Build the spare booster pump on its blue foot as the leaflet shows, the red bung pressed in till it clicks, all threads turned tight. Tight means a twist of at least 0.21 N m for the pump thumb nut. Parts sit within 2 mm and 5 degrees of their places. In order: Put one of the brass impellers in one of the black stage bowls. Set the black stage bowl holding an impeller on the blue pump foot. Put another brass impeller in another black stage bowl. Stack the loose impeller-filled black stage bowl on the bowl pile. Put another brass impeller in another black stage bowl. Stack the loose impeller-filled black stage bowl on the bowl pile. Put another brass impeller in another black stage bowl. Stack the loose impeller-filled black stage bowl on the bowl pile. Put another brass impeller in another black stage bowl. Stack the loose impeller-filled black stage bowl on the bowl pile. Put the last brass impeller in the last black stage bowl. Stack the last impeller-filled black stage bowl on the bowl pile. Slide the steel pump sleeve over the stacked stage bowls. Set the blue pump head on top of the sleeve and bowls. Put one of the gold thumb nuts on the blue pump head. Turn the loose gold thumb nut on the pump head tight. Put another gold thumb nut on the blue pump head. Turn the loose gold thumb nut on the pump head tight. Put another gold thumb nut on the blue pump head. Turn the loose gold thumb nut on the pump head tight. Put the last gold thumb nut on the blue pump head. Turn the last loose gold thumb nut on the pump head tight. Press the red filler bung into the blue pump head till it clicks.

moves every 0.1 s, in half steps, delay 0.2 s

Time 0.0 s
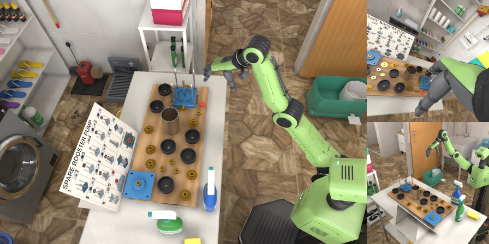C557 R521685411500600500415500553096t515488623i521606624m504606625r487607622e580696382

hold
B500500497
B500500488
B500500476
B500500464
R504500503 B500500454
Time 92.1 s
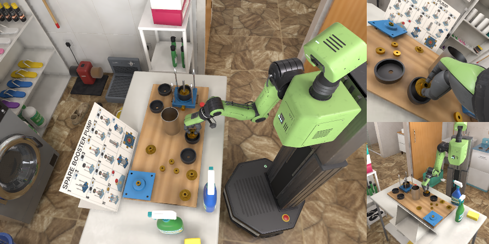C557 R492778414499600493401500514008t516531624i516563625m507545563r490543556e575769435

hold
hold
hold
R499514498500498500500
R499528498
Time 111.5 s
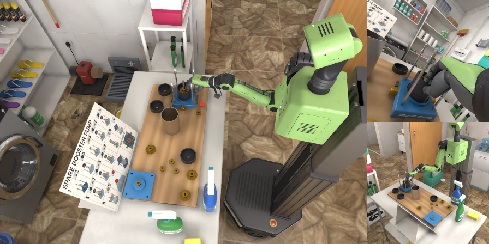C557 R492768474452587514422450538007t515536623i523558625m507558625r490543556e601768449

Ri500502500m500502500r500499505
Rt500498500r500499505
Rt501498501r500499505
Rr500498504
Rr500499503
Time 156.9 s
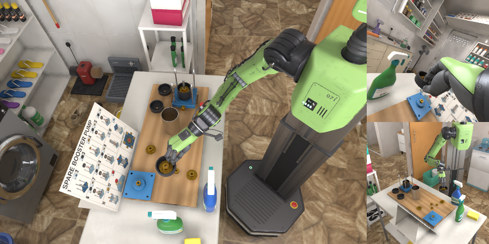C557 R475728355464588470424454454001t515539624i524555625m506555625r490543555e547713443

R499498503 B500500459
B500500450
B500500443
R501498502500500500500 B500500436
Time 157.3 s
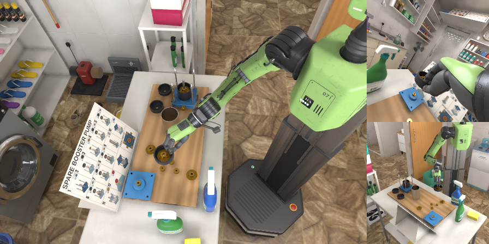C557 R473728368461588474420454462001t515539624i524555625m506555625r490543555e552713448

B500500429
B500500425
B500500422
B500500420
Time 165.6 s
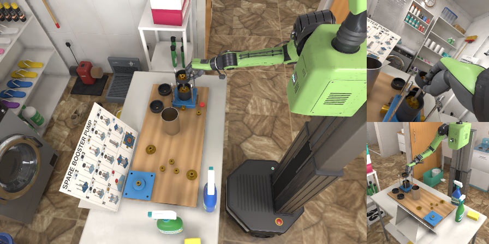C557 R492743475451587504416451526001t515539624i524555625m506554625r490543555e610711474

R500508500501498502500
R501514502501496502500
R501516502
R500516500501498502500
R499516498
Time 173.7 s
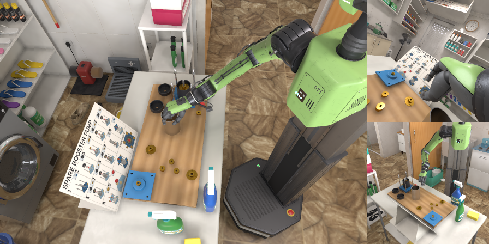C557 R467741403457587476416452475019t515523624i515570625m506544575r490540566e566706469

hold
R501500502
hold
hold
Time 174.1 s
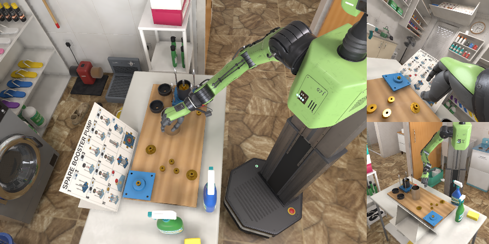C557 R467740397458587474417452471019t515523624i515570625m506544575r490540566e561705467

R500500500
hold
hold
R488508506501506497500
R471520514500512496500
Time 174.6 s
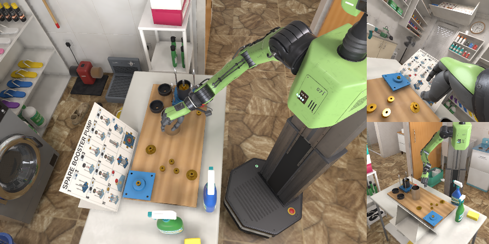C557 R467740397458587474417452471019t515523624i515570625m506544575r490540566e561705467

R452534524501520493500
R438546532501526488500
R433554532502530486500
R433558527500532482500
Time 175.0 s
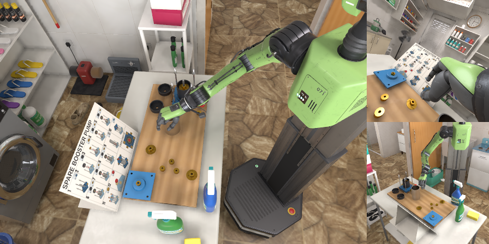C557 R459746401460589479413456480019t515523624i515570625m506544575r490540566e559708463

R438558520499530480500
R445558515498530479500
R453558504495528478500
R461556493495526476500
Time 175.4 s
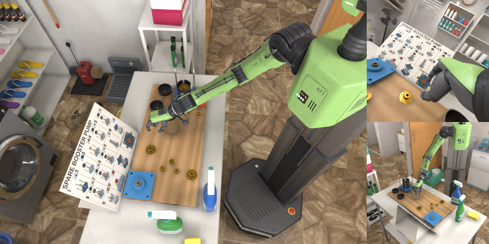C557 R447759407468594487405468501019t515523624i515570625m506544575r490540566e551714450

R468554480495524473500
R477550472495520473500
R484540468495516476500
R492528471495512482500
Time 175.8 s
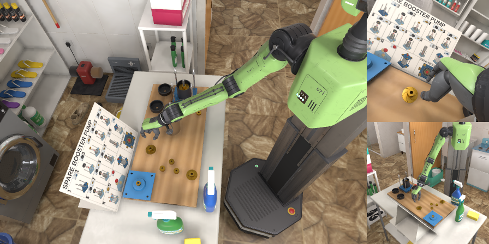C557 R439773403487598487403490521019t515523624i515570625m506544575r490540566e538716430

R497514481496506488500
R500506491499502494500
R499502498
hold
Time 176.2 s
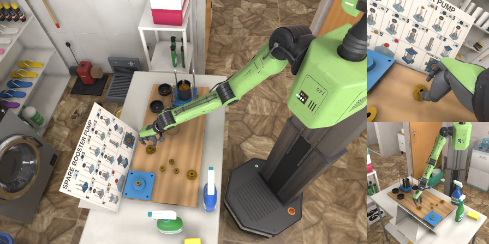C557 R438778398495599485404500527019t515523624i515570625m506544575r490540566e533715424

hold
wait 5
R503500501
hold
R500500500
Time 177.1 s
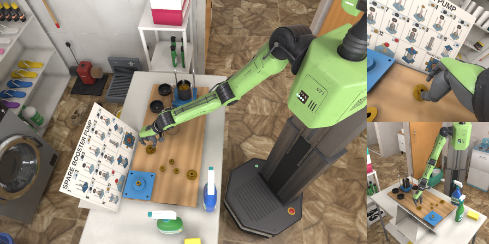C557 R438778398496599485404500527019t515523624i515570625m506544575r490540566e532715423

hold
R500502500
R503518501
R504534503500498500500
R503540501500496500500
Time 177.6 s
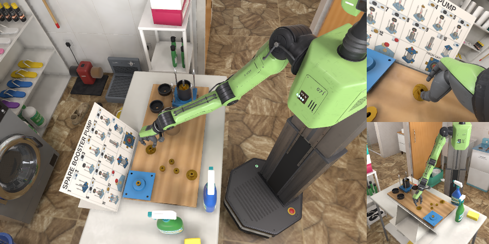C557 R438778398496599485404500527019t515523624i515570625m506544575r490540566e533715423

R500536500500496500500
R500526500
R500512500
hold
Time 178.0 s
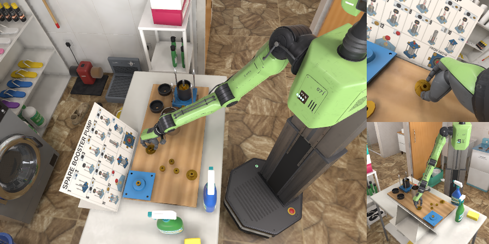C557 R439786398496599485403500525019t515523624i515570625m506544575r490540566e531715421

hold
Rt500504500i500496500
Rt500508500i500493500
Rt500504499i500496499m500500499r500500499
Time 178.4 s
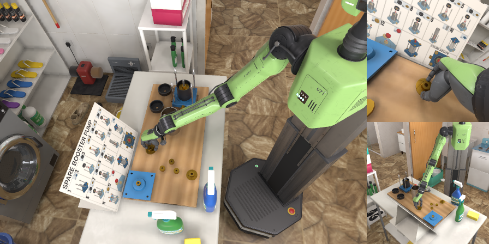C557 R439787398496599485403500524018t515523624i515570625m506544575r490540566e531714420

Rt500502500i500498500m499500500r500499500
Rt500503500i500501500r500499500
Rt500502500
Rt500504500r500501500
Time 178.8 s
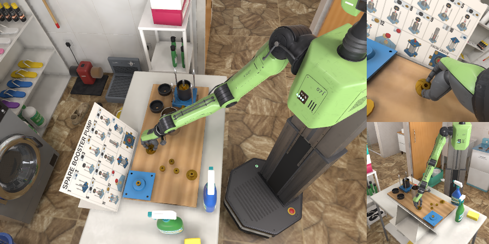C557 R439787399496599485403500525012t515528624i516566625m506544574r490540566e531714420

R500500500t500502499i500497499m501500500
Rt500505499i500494499m501500497r500501498
Rt500503499i500495499r500500497
Rm500500497
Rt500504499m500500497r500500497
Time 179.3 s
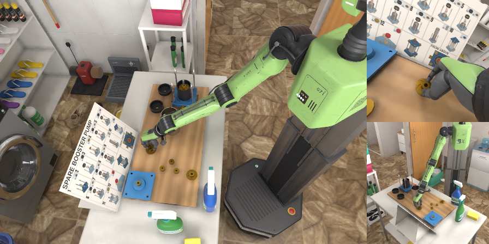C557 R439787399496599485403500525010t515530624i515566625m506544574r490541566e531714420

Ri500496499m500500497r500500497
Rm500500497
Rt500505499i501495499m500500497r500501498
Rt500506499i501494499r500501498
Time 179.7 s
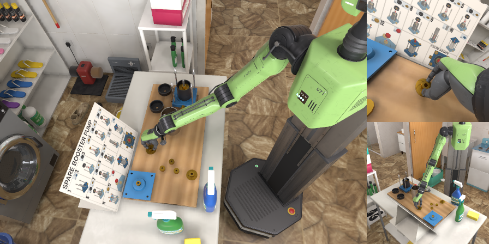C557 R439787399496599485403500525010t515530624i515565625m507544569r490541561e531714420

Rm500500498
Rt500507498i501493498m500500498r500501498
Rt500508498i501492498m500500498r500501498
Rm500501498
Rm500501498r500501498
Ri501492498
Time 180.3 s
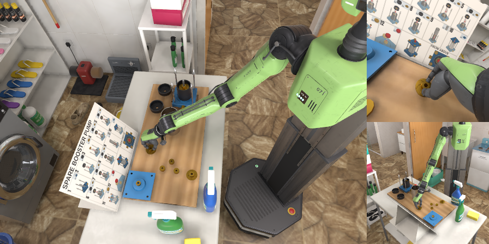C557 R439787399496599485403500525009t515531624i515564625m507544565r490542558e531714420

R500496500t500509498i501491498m500500499
R497480499500502500500
R494458501500504500500m500500499
R493436508501508502500
R495426521502510504500t501510497i502490497
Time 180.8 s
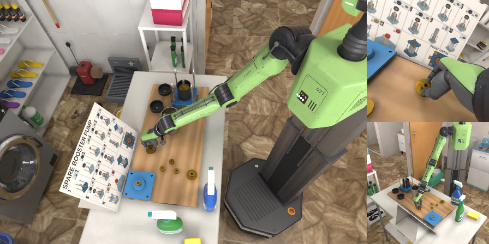C557 R438786399496599485403500525009t515531624i515564625m507545563r490543556e531714421

R495438552504510507500t501511497i502489497
R494458581506510512500t501512496i502487496
R492476600507508514500
R491486606508506516500t501513496
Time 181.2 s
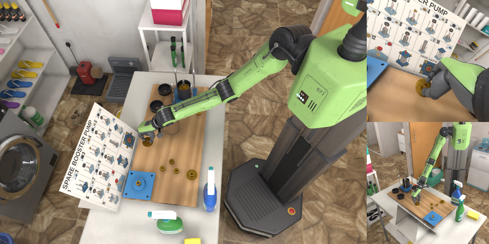C557 R437772404492599487405497531009t515531624i516564625m507545563r490543556e533714428

R490490608506502517500
R493490609509500518500
R493486609509498518500
R494484608508496516500
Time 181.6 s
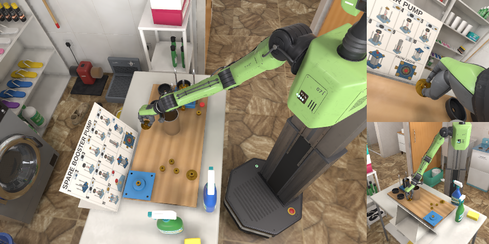C557 R434768427480598493408484535008t515531624i515564625m507545563r490543556e536711444

R495478610508494516500
R496472607508490516500
R500466606508488516500
R504462606509486513500
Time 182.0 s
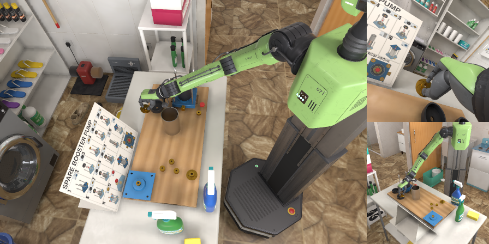C557 R432765450468595498410470531008t515531624i515564625m507545563r490543556e539704458

R512462604507484510500
R523466603505482506500
R533468600505480502500
R543468597505478497500
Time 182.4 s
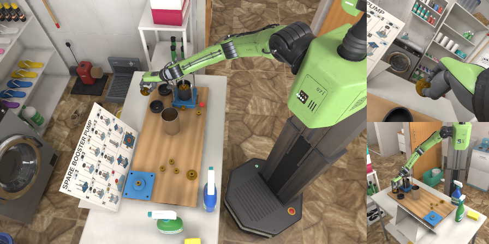C557 R433757473459591499410460519008t515531624i515564625m507545563r490543556e541692472

R553468592503476492500
R561470586500476487500
R569470579500478482500
R573468573498478479500
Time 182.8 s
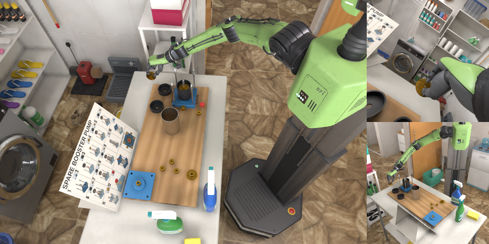C557 R442751494461592495408461503008t515531624i515564625m507545563r490543556e543678483

R576464567497480472500
R577462560495482469500t500512497
R572458549494482467500
R562456538495484469500
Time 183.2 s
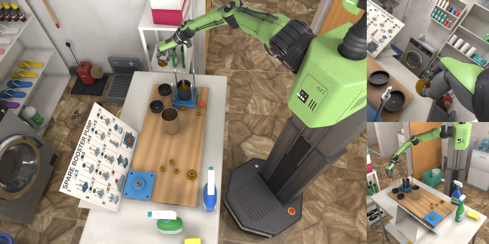C557 R458744510477597490404476488008t515531624i515564625m507545563r490543556e542664488

R546464524498490474500
R530474511498494483500
R516486505500498491500
hold
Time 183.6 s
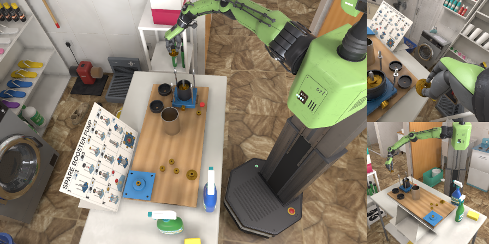C557 R471736519500599485403497478008t515531624i515564625m507545563r490543556e538656488

hold
R501500497500500500500
B500500501
B500500511
B500500529
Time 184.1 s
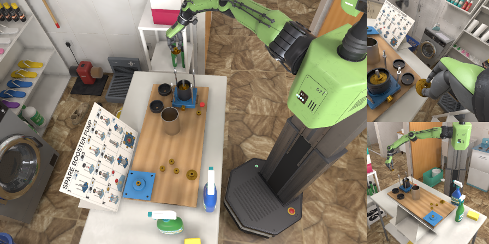C557 R474734520504599485403501477008t515531624i515564625m507545563r490543556e538654488

R498498496 B500500545
R495498494 B500500552
B500500547
B500500532
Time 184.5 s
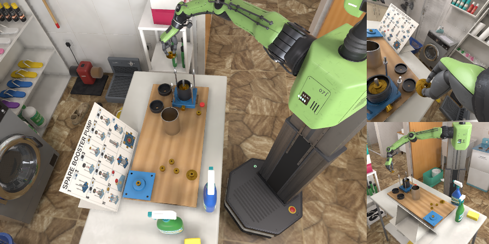C557 R461734506506599485405500468008t515531624i515564625m507545563r490543556e526654479

hold
R508498507
hold
hold
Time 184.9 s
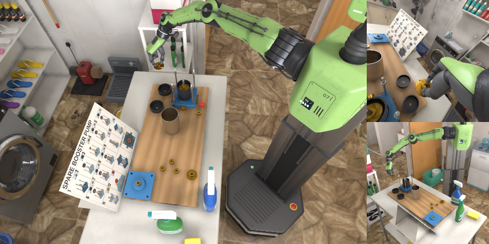C557 R451734493507599486408501460008t515531624i515564625m507545563r490543556e520654474

hold
hold
hold
hold
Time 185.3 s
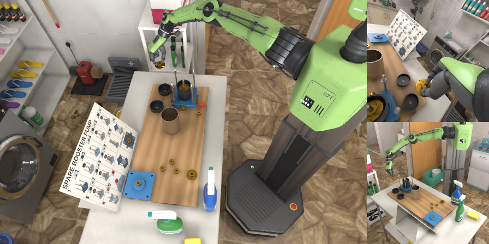C557 R452734495507599486408501461008t515531624i515564625m507545563r490543556e521655475

hold
R500502500
R499512498e500514500
R501524497e500528500
